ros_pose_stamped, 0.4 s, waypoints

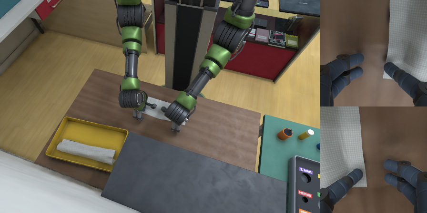R 373 -119 26, 7 0 -100, 100 -4 7, 31, tips 0 -25 145, 12 23 147, -12 23 146. L 382 74 26, 7 0 -100, -100 5 -7, 30, tips 0 24 145, 12 -23 146, -12 -23 147. Base. Camera 763 120 902, -45 -16 -88, -29 96 -2
right_pose: {position: {x: 0.3727, y: -0.1194, z: 0.0255}, orientation: {x: 0.722, y: 0.691, z: 0.024, w: 0.025}}
right_gripper: {position: 0.0311}
right_thumb: {thumb_x: 0.0000, thumb_y: -0.0248, thumb_z: 0.1455}
right_index: {index_x: 0.0115, index_y: 0.0234, index_z: 0.1467}
right_middle: {middle_x: -0.0115, middle_y: 0.0232, middle_z: 0.1464}
left_pose: {position: {x: 0.3822, y: 0.0740, z: 0.0262}, orientation: {x: -0.690, y: 0.723, z: -0.025, w: 0.024}}
left_gripper: {position: 0.0297}
left_thumb: {thumb_x: 0.0000, thumb_y: 0.0240, thumb_z: 0.1455}
left_index: {index_x: 0.0115, index_y: -0.0227, index_z: 0.1463}
left_middle: {middle_x: -0.0115, middle_y: -0.0229, middle_z: 0.1465}
base: {forward: 0.0000, left: 0.0000, turn_left: 0.000}

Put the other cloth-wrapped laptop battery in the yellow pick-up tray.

right_pose: {position: {x: 0.3841, y: -0.1196, z: 0.0419}, orientation: {x: 0.721, y: 0.690, z: 0.042, w: 0.042}}
right_gripper: {position: 0.0391}
right_thumb: {thumb_x: 0.0000, thumb_y: -0.0292, thumb_z: 0.1455}
right_index: {index_x: 0.0115, index_y: 0.0277, index_z: 0.1467}
right_middle: {middle_x: -0.0115, middle_y: 0.0278, middle_z: 0.1464}
left_pose: {position: {x: 0.3937, y: 0.0740, z: 0.0429}, orientation: {x: -0.689, y: 0.722, z: -0.042, w: 0.043}}
left_gripper: {position: 0.0393}
left_thumb: {thumb_x: 0.0000, thumb_y: 0.0287, thumb_z: 0.1455}
left_index: {index_x: 0.0115, index_y: -0.0280, index_z: 0.1463}
left_middle: {middle_x: -0.0115, middle_y: -0.0281, middle_z: 0.1465}
